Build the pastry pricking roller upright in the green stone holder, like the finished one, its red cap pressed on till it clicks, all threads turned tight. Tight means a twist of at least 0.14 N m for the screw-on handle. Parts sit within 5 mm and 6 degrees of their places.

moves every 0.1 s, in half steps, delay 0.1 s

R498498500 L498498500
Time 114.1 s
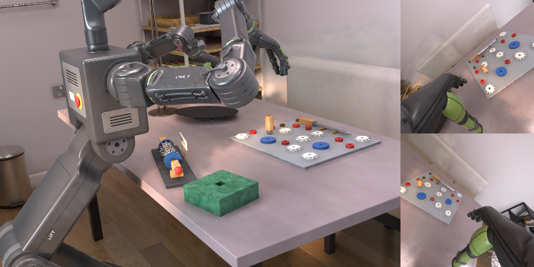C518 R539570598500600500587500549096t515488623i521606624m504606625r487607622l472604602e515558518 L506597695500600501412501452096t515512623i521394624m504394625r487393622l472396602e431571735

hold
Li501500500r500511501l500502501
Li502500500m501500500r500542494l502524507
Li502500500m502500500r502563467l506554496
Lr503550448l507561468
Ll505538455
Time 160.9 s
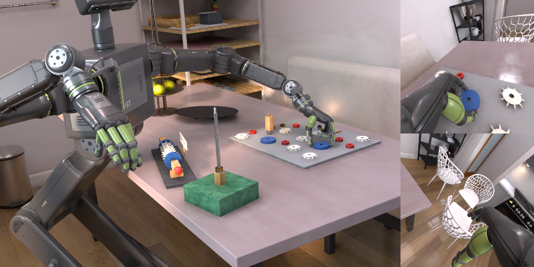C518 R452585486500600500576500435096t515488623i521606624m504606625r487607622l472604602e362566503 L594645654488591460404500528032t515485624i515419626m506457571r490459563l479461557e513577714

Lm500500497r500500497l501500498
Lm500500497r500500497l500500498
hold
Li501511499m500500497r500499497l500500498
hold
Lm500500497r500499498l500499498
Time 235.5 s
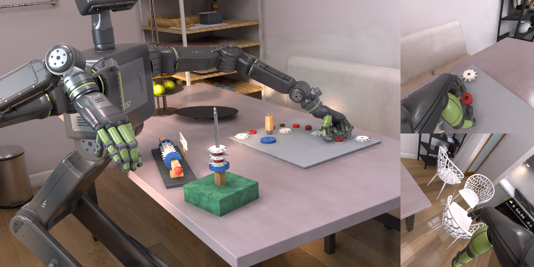C518 R452585486500600500576500435096t515488623i521606624m504606625r487607622l472604602e362566503 L613649665510591459403500476021t517479607i517428608m506457575r490460566l479461559e519575705

Lt500497500i500505500
Li500505500
Lt500498500i501505500
Lt499501500i500501500
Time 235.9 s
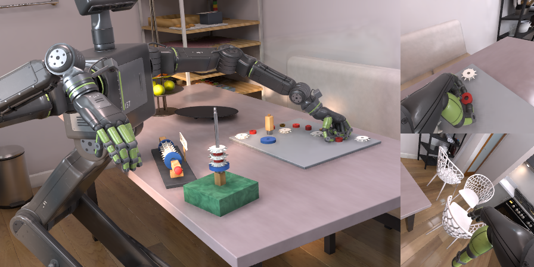C518 R452585486500600500576500435096t515488623i521606624m504606625r487607622l472604602e362566503 L613650665510591459403500476014t517474607i517435608m506457575r490460566l479461559e519575704

Lt499499499i500502499m500500499r500500499l500500499
Lt500497498i500503498m500500497r500500497l501500497
hold
Lt500497499i500504499m500500497r500500497l501499497
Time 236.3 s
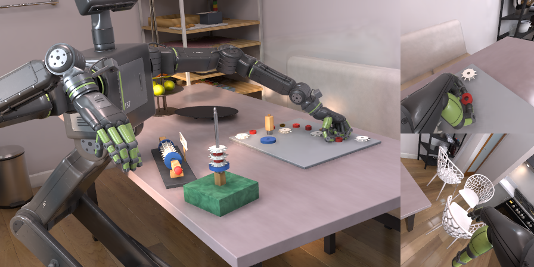C518 R452585486500600500576500435096t515488623i521606624m504606625r487607622l472604602e362566503 L613650665510591459403500476012t517473606i518436608m506457573r490460564l479461557e519575704

Lt500499500i501503500m500500497r500500497
L498492500m500500497l500499498
L498484500i501503499r500499498
L492458494e495468514
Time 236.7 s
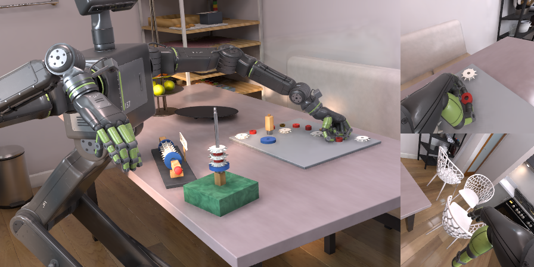C518 R452585486500600500576500435096t515488623i521606624m504606625r487607622l472604602e362566503 L613649665510591459403500476012t518473607i518436608m506457569r490460561l479460555e519574705

L481436483498504500500e492458524
L460426461498518500500e480456537
L438432442500534500500e477468541
L424436429500542500500e476470535
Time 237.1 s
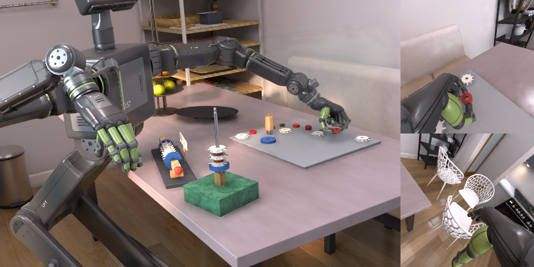C518 R452585486500600500576500436096t515488623i521606624m504606625r487607622l472604602e362566503 L608638661508591458402500481012t518473607i518436608m506457569r490459560l479460554e517568709

L421442425500542502500
L419444423500542502500i500504498
L419442421500544500500t500498499m500499499
L419444421498544500500m500499498r500499499l500500499
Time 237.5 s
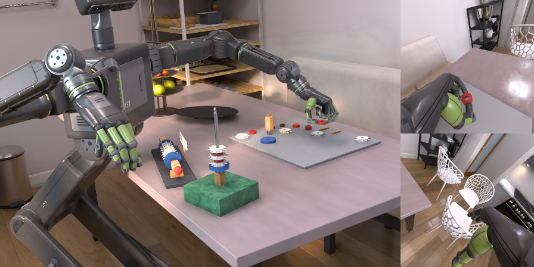C518 R452585486500600500576500435096t515488623i521606624m504606625r487607622l472604602e362566503 L592626646495591458401500511012t518473607i518436608m506457568r490459560l479460554e513562716

L421444421498544502500t500497499i501505498m500499498r500499498e498482500
L421444421500544502500m500500498l500499499
L419444421500544502500m500500498r499499498l500499499
L421444423498542502500
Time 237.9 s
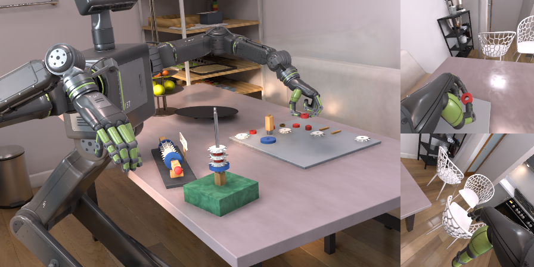C518 R452585486500600500576500435096t515488623i521606624m504606625r487607622l472604602e362566503 L574614629483591462409500542012t518473607i518436608m506456566r490458559l479459553e512559716

L421444423498542500500
L421444423500542500500e520476465
L421444423500542500500
L421442421500542502500t500498499i501504498
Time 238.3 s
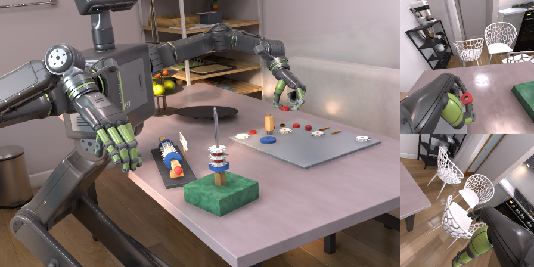C518 R452585486500600500576500436096t515488623i521606624m504606625r487607622l472604602e362566503 L556602613472591469427500568012t518472607i518436608m506456565r490457558l478459553e515555711

L421446423500542502500t500499499m500500501
L421444423498542502500r500500501e526478438
L421446423498542502500t500498499i500505498e524476431
L419448421500542500500e523476423
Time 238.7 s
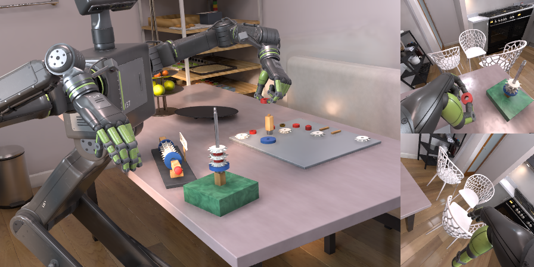C518 R452585486500600500576500435096t515488623i521606624m504606625r487607622l472604602e362566503 L538591596463591480451500587012t518473607i518436608m506456566r490458558l478459553e520551700

L415456420500542500500t499499499i500503498l500501501e521482417
L417470421498540500500m500500501r500501501e520492413
L421486425498536502500l501501501e516500413
L434496440500524502500t500500499m500500502r500501501l501500501e508498430
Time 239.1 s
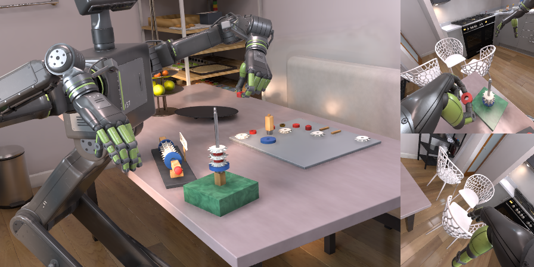C518 R452585486500600500576500435096t515488623i521606624m504606625r487607622l472604602e362566503 L520582580459591492480500598012t518473607i518436608m506456566r490458559l478460553e525547682

L451502457500510500500e503496452
L469502476e500494474
L485502491498500500500e499496488
L496500500
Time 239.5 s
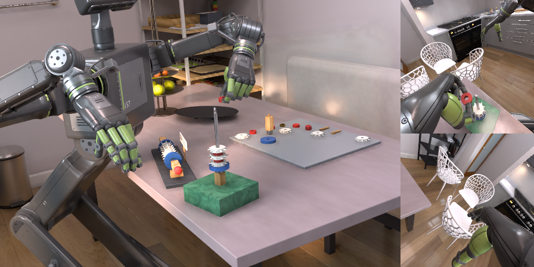C518 R452585486500600500576500436096t515488623i521606624m504606625r487607622l472604602e362566503 L509582569458591497492499600012t518473606i518436607m506456568r490459560l479460554e526546671

hold
hold
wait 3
L502498504
hold
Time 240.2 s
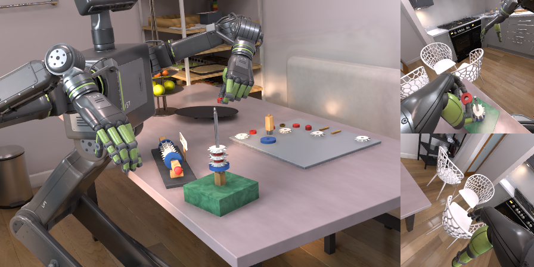C518 R452585486500600500576500435096t515488623i521606624m504606625r487607622l472604602e362566503 L509582569458591497492500600012t518473606i518436607m506456568r490459560l479460554e526546670

hold
hold
L494500502
L488502499
L478504497
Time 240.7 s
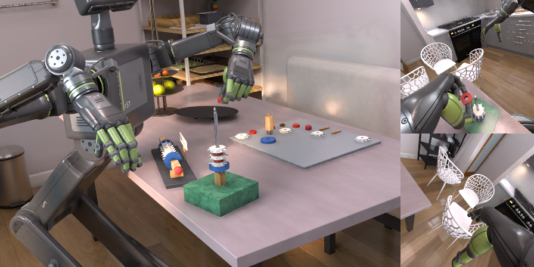C518 R452585486500600500576500435096t515488623i521606624m504606625r487607622l472604602e362566503 L508582569458591497492500600012t518473606i518436607m506456568r490459560l479460554e526546670

L472506496
L476506496
L488508499
L496514502
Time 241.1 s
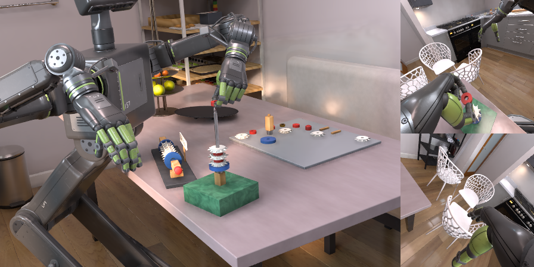C518 R452585486500600500576500435096t515488623i521606624m504606625r487607622l472604602e362566503 L504584568458591497491500600012t518473606i518436607m506456568r490459560l479460554e526545670

L500520504
L500524502
L500528502
L498538502
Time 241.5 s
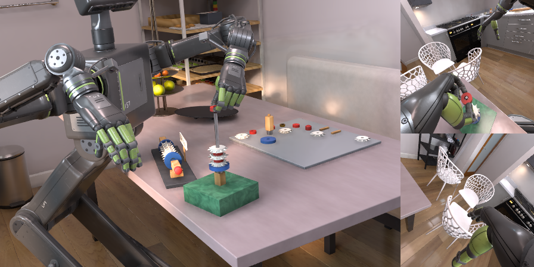C518 R452585486500600500576500435096t515488623i521606624m504606625r487607622l472604602e362566503 L503588568458591496491500600012t518473606i518436607m506456568r490459560l479460554e526547670

L498548502e504516498
L500564504e504522496
L500576504
L500570504
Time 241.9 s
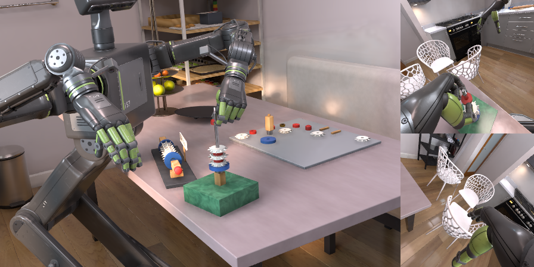C518 R452585486500600500576500435096t515488623i521606624m504606625r487607622l472604602e362566503 L503601568458591497492500600012t518473606i518436607m506456568r490459560l479460554e527554669

L500550502
L500536502
L498524502t500499500i500502500
L500514502i500501500
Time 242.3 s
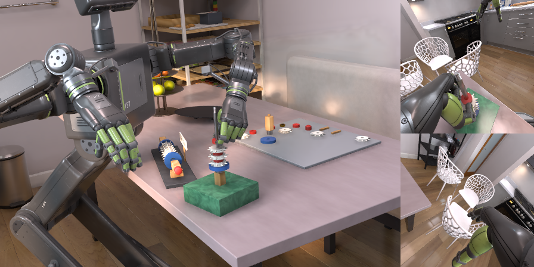C518 R452585486500600500576500435096t515488623i521606624m504606625r487607622l472604602e362566503 L503611568458591497492500600012t518473606i518436607m506456568r490459560l479460554e528558669

L500506502t500501500i500499500
L500502502t500504501i500497500
Lt499506500i499495499
Lt499507501i499492500m500501503r500500502l500500502
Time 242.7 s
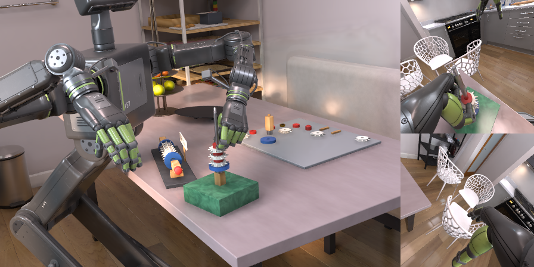C518 R452585486500600500576500435096t515488623i521606624m504606625r487607622l472604602e362566503 L503613568458591496491500600016t518475607i518434607m506456568r490459560l479460554e528559669

Lt499507500i499492500m500501504r500500503l500502503
Lt499505500i500496501m500500505r500499503
Lt500499499i500499500m500500503r500500502l501501503
Li500501500m500500502r500500502
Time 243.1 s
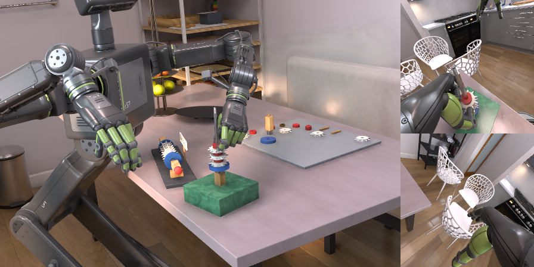C518 R452585486500600500576500435096t515488623i521606624m504606625r487607622l472604602e362566503 L503613568458591497492500600027t516483607i517426608m506456573r490458563l478461557e528560669

Lt500497500
L500494502r500500501
L504488502r500501501l500500501
L514478503
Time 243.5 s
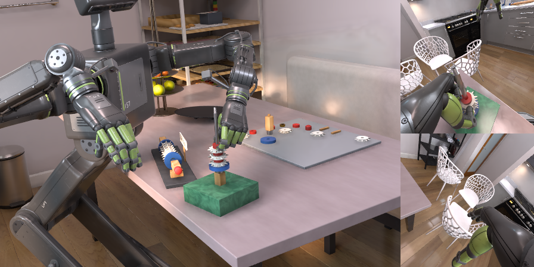C518 R452585486500600500576500435096t515488623i521606624m504606625r487607622l472604602e362566503 L503613568458591497492500600023t516480606i517427607m506457574r490459565l479461559e528559669

L532470506r500501501e499492508
L561470516e499496514
L586480532
L592496562
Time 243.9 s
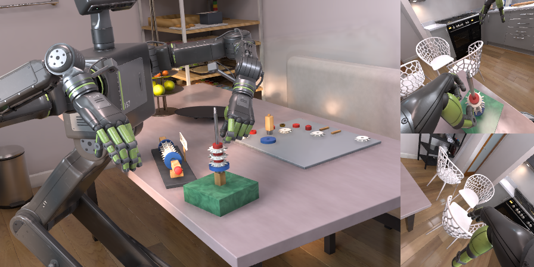C518 R452585486500600500576500435096t515488623i521606624m504606625r487607622l472604602e362566503 L510608569458591496491500600023t516479607i517427607m506457574r490460566l479461560e528558670

L586506590t499505501i499494501
L579514609500492500500t498509505i498491506e486516587
L573518615500482500500e480512593
L571520615500468500500t499505504e470504600
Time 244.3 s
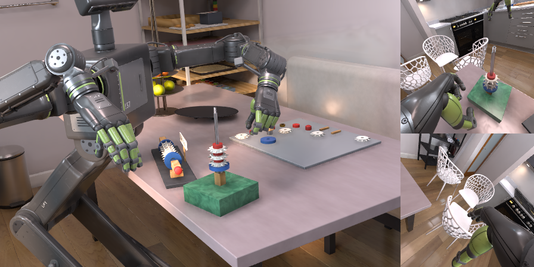C518 R452585486500600500576500436096t515488623i521606624m504606625r487607622l472604602e362566503 L531609589458591495487500599032t515485610i515419612m506457574r490460566l479461560e525564690

L569520615500456500500
L569520617502452500500
L571518617502450500500
L571520617500450500500e447500581
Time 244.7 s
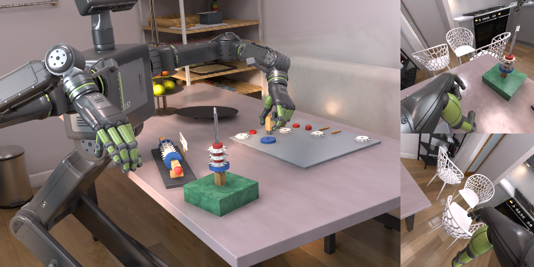C518 R452585486500600500576500435096t515488623i521606624m504606625r487607622l472604602e362566503 L547614613462591482457500590036t515489612i515418613m506457574r490460566l479461560e516565711

L569520615500450500500e450498569
L569520615502450500500e452500557
L569522615502450500500e455504549
L571520615500450498500e459504541
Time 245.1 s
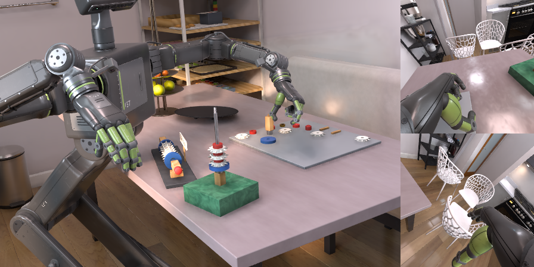C518 R452585486500600500576500435096t515488623i521606624m504606625r487607622l472604602e362566503 L560618634469590470430500571036t515489612i515418613m506457574r490460566l479461560e508565721

L569520613500450498500
L569522613502448500500
L569528613502448500500
L567534610500450500500
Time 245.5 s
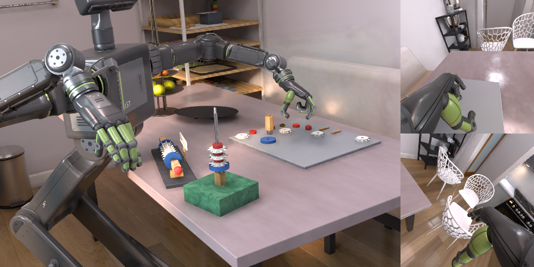C518 R452585486500600500576500435096t515488623i521606624m504606625r487607622l472604602e362566503 L576622658483590461408500540036t515489612i515418613m506457574r490460566l479461560e501566729

L565538606500452500500
L560540596502454498500e504500498
L553540584502460498500
L542532563502474498500
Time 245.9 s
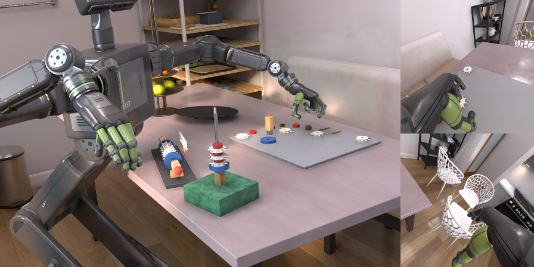C518 R452585487500600500576500435096t515488623i521606624m504606625r487607622l472604602e362566503 L590631680497590457400500505036t515489612i515418613m506457574r490460566l479461560e499568730

L529526544502486500500
L516514525
L507506512
L504500504
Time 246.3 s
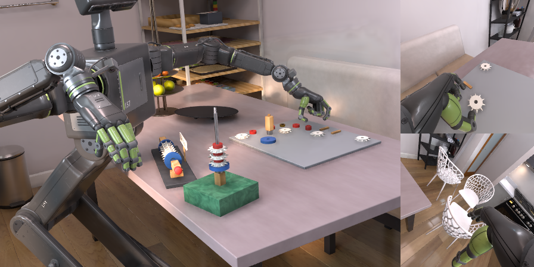C518 R452585487500600500576500435096t515488623i521606624m504606625r487607622l472604602e362566503 L598636691503591458400500492036t515489612i515418613m506457574r490460566l479461560e502570727

hold
hold
hold
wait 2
L498498498
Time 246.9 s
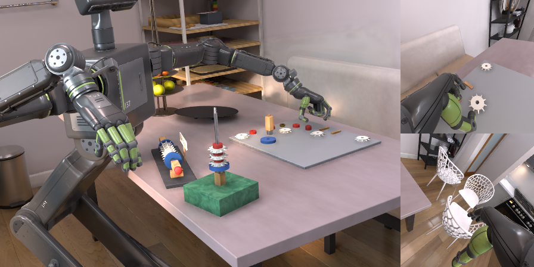C518 R452585486500600500576500435096t515488623i521606624m504606625r487607622l472604602e362566503 L598637691503591458400500492036t515489612i515418613m506457574r490460566l479461560e502570727

hold
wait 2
L500502496
L501506490
L499516480
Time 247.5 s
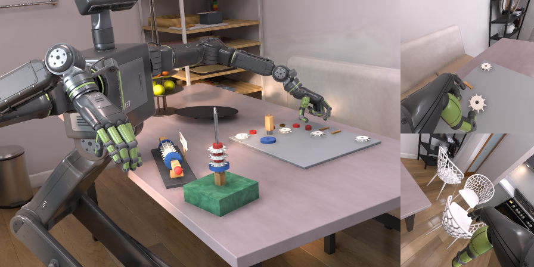C518 R452585487500600500576500435096t515488623i521606624m504606625r487607622l472604602e362566503 L598637691503591458400500492036t515489612i515418613m506457574r490460566l479461560e502570727

L500524474
L500532476
L501536484
L500532494
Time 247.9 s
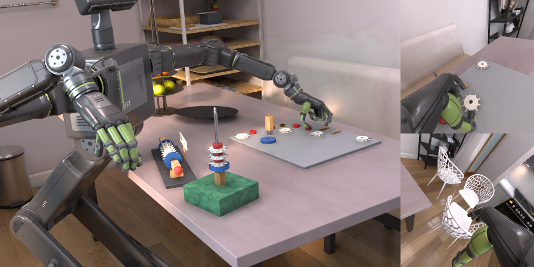C518 R452585486500600500576500435096t515488623i521606624m504606625r487607622l472604602e362566503 L598642686503591458400500492036t515489612i515418613m506457574r490460566l479461560e504571725

L500522498
L500512502
L500506502t501495494i501505494
L500506498
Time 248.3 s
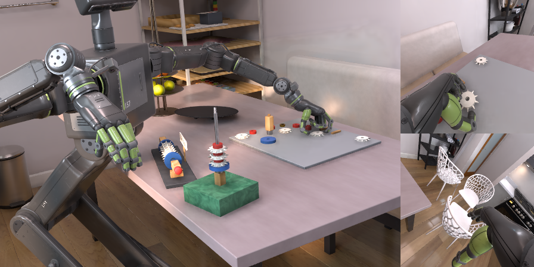C518 R452585486500600500576500435096t515488623i521606624m504606625r487607622l472604602e362566503 L598647685503591458400500492036t515489612i515418613m506457574r490460566l479461560e505574724

L500508496t501496496i501504496
L500506496t501496499i501504499
Lt501495500i501505500
Li501505500
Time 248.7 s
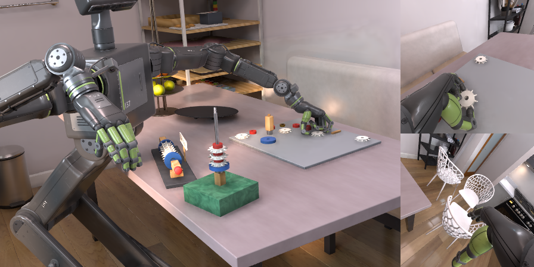C518 R452585486500600500576500435096t515488623i521606624m504606625r487607622l472604602e362566503 L598649685503591458400500492028t516483607i516424608m506457574r490460566l479461560e506575723

Lt500496500i500505500
Li500505500
Li500503500
Lt500501499i500502499
Lt500498498i501504498m500500497r500500497l501499498
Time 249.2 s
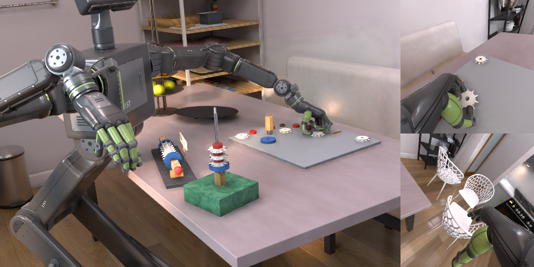C518 R452585486500600500576500435096t515488623i521606624m504606625r487607622l472604602e362566503 L598649685503591458400500492021t516479607i517430608m506457574r490460566l479461560e506575723

Ll501500497
Lt501496499i501504499m500500497r500500497l501500497
Lt500497499m500500497r500500497l500500497
L500492500i500505499m500500497r500500497
L498482498m500500497r500500497l500500498
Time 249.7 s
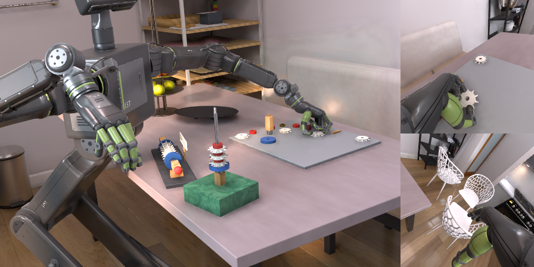C518 R452585486500600500576500435096t515488623i521606624m504606625r487607622l472604602e362566503 L598649685503591458400500492020t517478606i517430608m506456570r490460562l479461556e506575723

L495458492m500500497r500499497l501499498
L485436479500504500500e487464517
L467426454498516500500i501505498m500499498l500499499e483464521
L449432427498530500500
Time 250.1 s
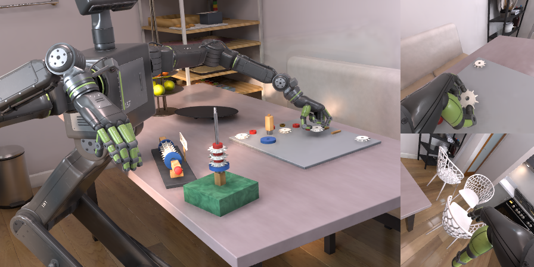C518 R452585487500600500576500435096t515488623i521606624m504606625r487607622l472604602e362566503 L597641683503591458400500493020t517478606i517430608m506456566r490459559l479460554e504570725

L439440412500538500500m500499499r500499499l500499499
L438442408500540500500
L436444408500538502500
L436444408500538502500
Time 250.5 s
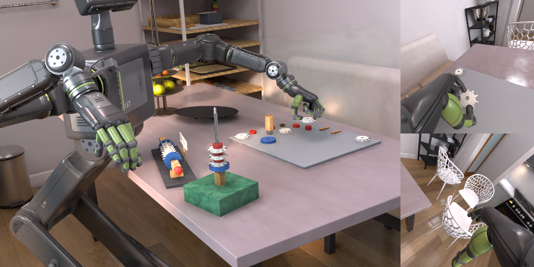C518 R452585486500600500576500435096t515488623i521606624m504606625r487607622l472604602e362566503 L582626663491591459402500521020t517478606i517430608m506455565r490458558l479459552e500566729

L434444406500540500500e506482492
L436442406498540500500
L436444408498538502500
L436444406498538502500
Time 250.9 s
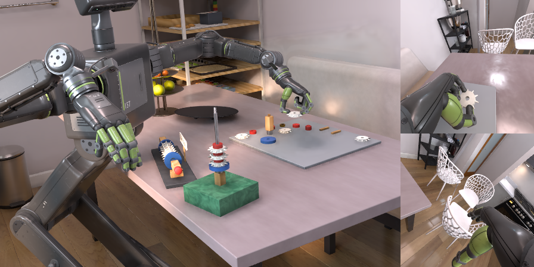C518 R452585486500600500576500435096t515488623i521606624m504606625r487607622l472604602e362566503 L569616646482591463411501545020t517478606i517430608m506455565r490458558l479459552e502563727

L436446406500538502500
L436446408500538502500e532476464
L436444408500538500500
L436444408498538500500
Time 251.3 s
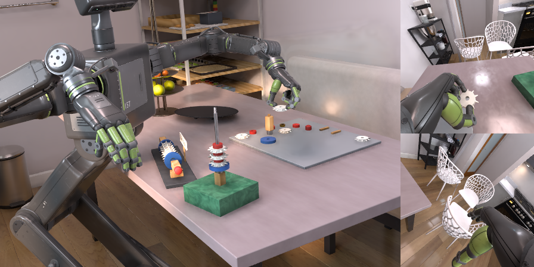C518 R452585486500600500576500435096t515488623i521606624m504606625r487607622l472604602e362566503 L555604627471591469427500568020t517478606i517430608m506455565r490458558l479459552e508559721

L436446406498538502500
L436446408500538502500e540472432
L436444408500538500500e539468424
L434444408498538500500e535472420
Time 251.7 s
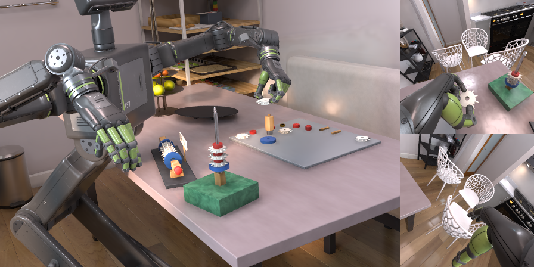C518 R452585486500600500576500435096t515488623i521606624m504606625r487607622l472604602e362566503 L541593607464591479449500586020t517478606i517430608m506455565r490458558l479459552e517554708

L434450406498538500500e534478410
L432458405500536500500e530482400
L432470405500536500500e525486397
L436484410498532502500e516490403
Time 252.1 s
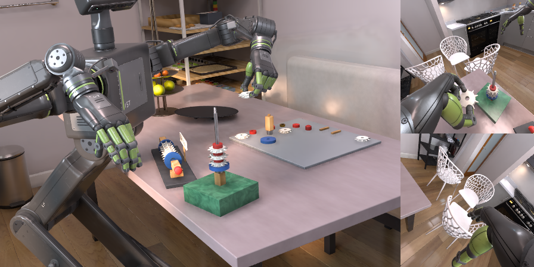C518 R452585486500600500576500435096t515488623i521606624m504606625r487607622l472604602e362566503 L526582587459591490475500597020t517478606i517430608m506455565r490458558l479459552e524549689

L447496426498522502500e509494420
L459504447e503498446
L476502470
L489502489
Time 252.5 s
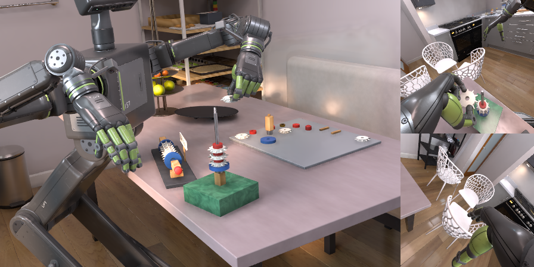C518 R452585486500600500576500435096t515488623i521606624m504606625r487607622l472604602e362566503 L513581570458591497492499600020t517478606i517430608m506455565r490458558l479459552e526547670

L496500500
hold
L500498502
hold
hold
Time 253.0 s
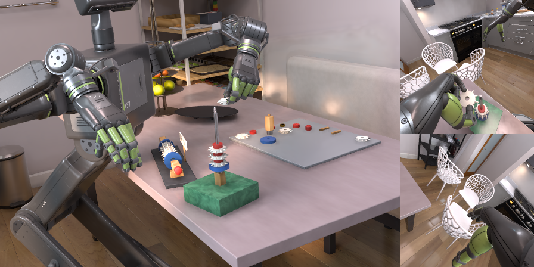C518 R452585486500600500576500435096t515488623i521606624m504606625r487607622l472604602e362566503 L512582569458591496491500600020t517478606i517430608m506455565r490458558l479459552e526547670

hold
L500498504
hold
L500498504
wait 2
L496498502
L490498501
L478500501
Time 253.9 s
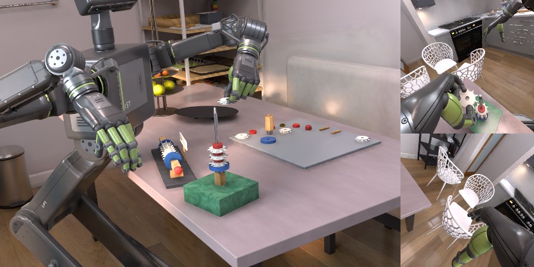C518 R452585486500600500576500435096t515488623i521606624m504606625r487607622l472604602e362566503 L512582569458590496491500600020t517478606i517430608m506455565r490458558l479459552e526547670

L470500498
L466502498
L466502498500502500500
L478504501
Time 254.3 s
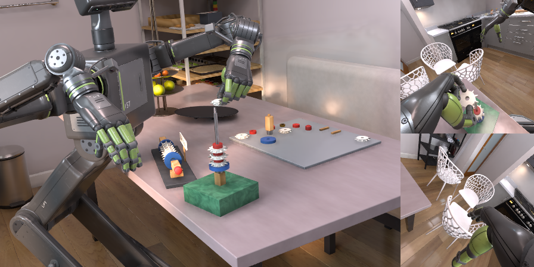C518 R452585486500600500576500435096t515488623i521606624m504606625r487607622l472604602e362566503 L507582568458591496491500600020t517478606i517430608m506455565r490458558l479459552e526546670

L490506501
L498514502
L498520502
L498524502
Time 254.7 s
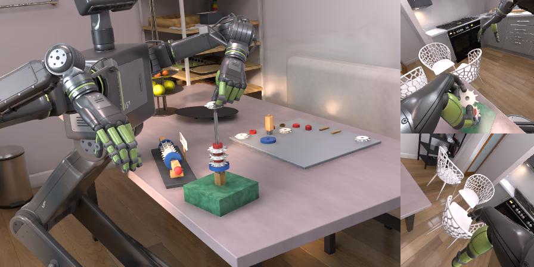C518 R452585486500600500576500435096t515488623i521606624m504606625r487607622l472604602e362566503 L504584568458591497492500600020t517478606i517430608m506455565r490458558l479459552e526547670

L500528504
L500538504e502508498
L500548502e504516502
L500564502e506530498
